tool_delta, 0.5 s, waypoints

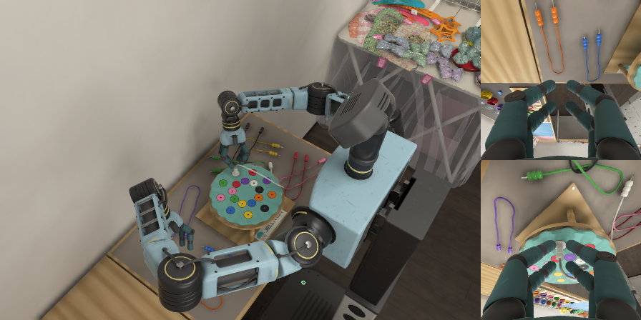R -13 1201 927, 8 94 -33, 97 0 24, 13, tips 19 -15 131, 19 15 131, -19 15 131, -19 -15 131. L -163 1150 571, 35 90 -25, 59 0 81, 14, tips 19 15 131, 19 -15 131, -19 -15 131, -19 15 131. Base. Camera 1360, 0 79 61, 100 0 0

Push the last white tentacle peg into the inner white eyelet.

R531500392500522500501t500500500i500500499m500500500r500500500 L500500500500500500501t500500500i500500500m500500500r500500500 B500500500
